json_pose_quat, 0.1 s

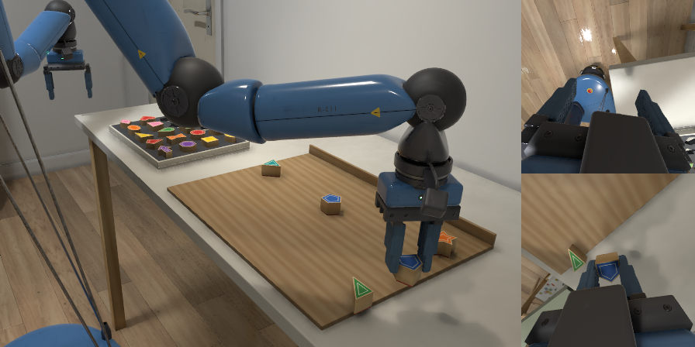R 321 -691 80, 1 -1 -100, 77 -64 1, 33. L 355 447 69, 0 0 -100, 87 -50 0, 94. Base. Camera -227 -974 462, 63 66 -41, 73 -68 2
{"right": {"position": [0.321, -0.691, 0.080], "rotation": [0.004, 0.904, 0.427, 0.001], "gripper": 0.033}, "left": {"position": [0.355, 0.447, 0.069], "rotation": [0.000, 0.865, 0.502, 0.001], "gripper": 0.094}, "base": [0.000, 0.000, 0.000]}

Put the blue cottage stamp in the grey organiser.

{"right": {"position": [0.337, -0.640, 0.081], "rotation": [0.000, 0.938, 0.346, -0.001], "gripper": 0.031}, "left": {"position": [0.355, 0.447, 0.068]}}
